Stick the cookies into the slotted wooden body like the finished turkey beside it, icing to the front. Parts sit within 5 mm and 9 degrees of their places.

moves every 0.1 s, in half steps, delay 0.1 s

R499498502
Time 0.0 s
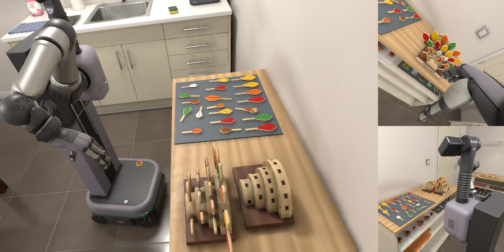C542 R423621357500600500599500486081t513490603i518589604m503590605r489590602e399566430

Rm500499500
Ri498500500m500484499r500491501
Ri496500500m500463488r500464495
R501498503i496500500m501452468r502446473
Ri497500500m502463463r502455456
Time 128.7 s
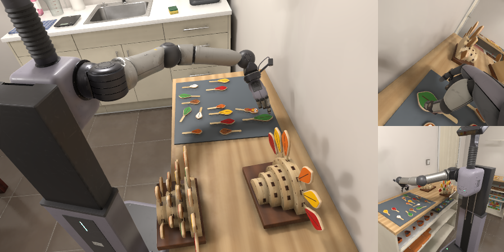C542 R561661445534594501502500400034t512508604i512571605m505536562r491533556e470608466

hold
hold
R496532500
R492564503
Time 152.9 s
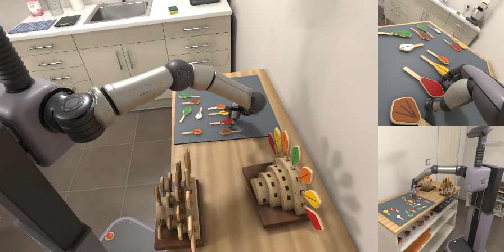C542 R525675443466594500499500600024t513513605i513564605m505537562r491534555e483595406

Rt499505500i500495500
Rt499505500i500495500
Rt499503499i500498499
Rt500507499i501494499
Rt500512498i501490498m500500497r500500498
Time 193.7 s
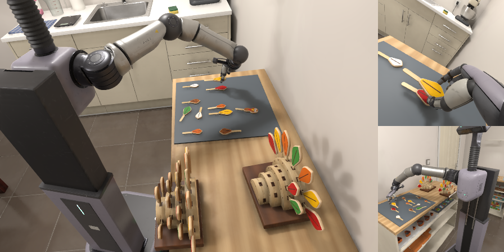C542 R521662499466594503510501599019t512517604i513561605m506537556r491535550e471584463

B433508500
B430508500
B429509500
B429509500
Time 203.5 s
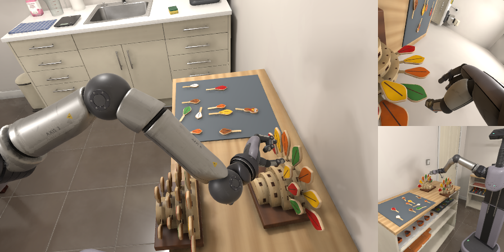C542 R541624360589541520489478597028t512511604i512567605m506537562r491534555e450564354

R441494618487498547500
R439512617487498547500
R437524616488498546500
R438532614489500544500
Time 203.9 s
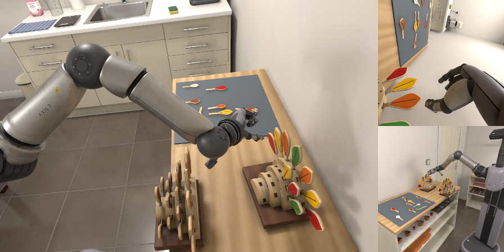C542 R532623379576563517493482598028t512511604i512567605m506537562r491534555e442558367

R436536613490500542500
R435542611491498540500
R435546608491498540500
R435550606491498540500
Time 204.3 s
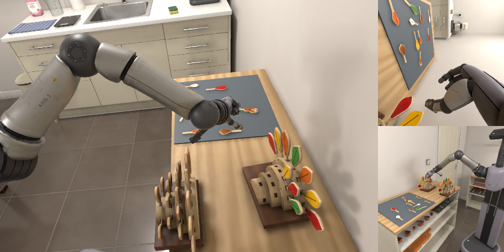C542 R521630397559580513497486599028t512511604i512567605m506537562r491534555e436558376

R436552605491498540500
R437554603491498540500
R436558600490498542500
R435560599489500544500
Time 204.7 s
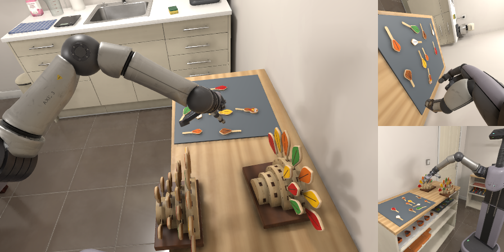C542 R511639414539592509498491600028t512511604i512567605m506537562r491534555e433564384

R434564596488500546500
R435566593489500548500
R444568580489498544500
R455566563492500538500
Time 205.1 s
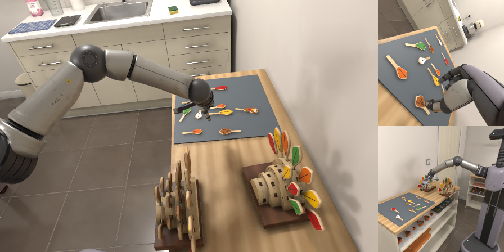C542 R500650429515599503499497600028t512511604i512567605m506537562r491534555e433575390

R468560542494500526500
R478550525
R487532512
hold
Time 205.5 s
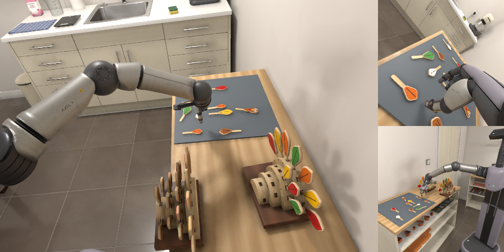C542 R495660436500600499499501600028t512511604i512567605m506537562r491534555e435584391

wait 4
R499498497
hold
hold
R497498496 B503499500
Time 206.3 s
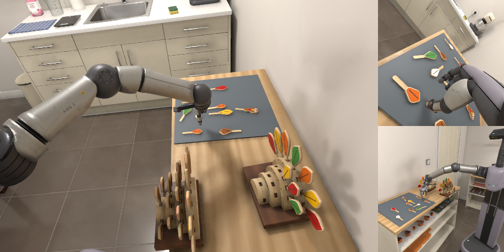C542 R495661437500600500499500600028t512511604i512567605m506537562r491534555e435585391

B511498500
R498498499 B523496499
B535494499
B545493499
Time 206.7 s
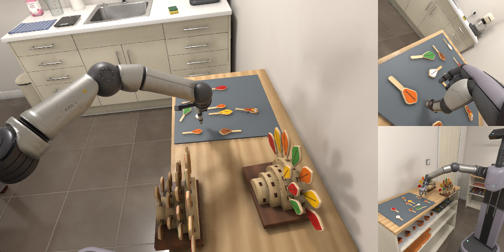C542 R497661441500600500499500600028t512511604i512567605m506537562r491534555e439585399

B554491499
B560490499
B565489499
B566489499
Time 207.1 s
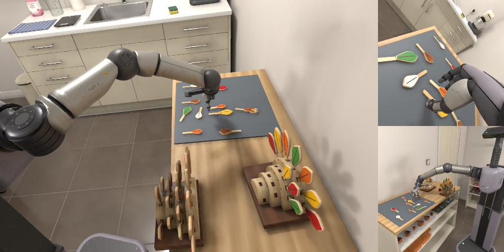C542 R507661463500600500500500600028t512511604i512567605m506537562r491534555e448585421

B566489499
B562489499
B557490499
B550492499
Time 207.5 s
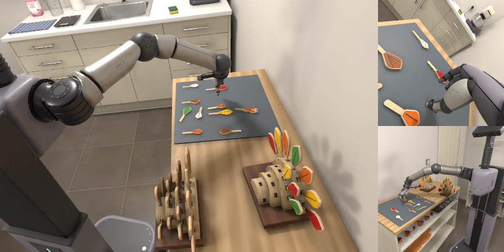C542 R518662488500600500500500600028t512511604i512567605m506537562r491534555e459584446

B541493499
B529495500
B517497500
hold
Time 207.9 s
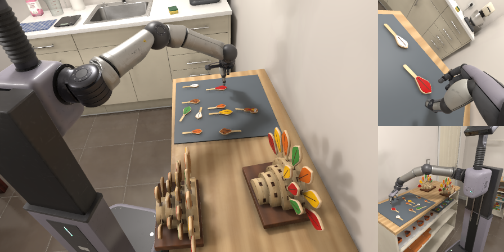C542 R525662503500600499500501600028t512511604i512567605m506537562r491534555e465584458

hold
hold
hold
hold
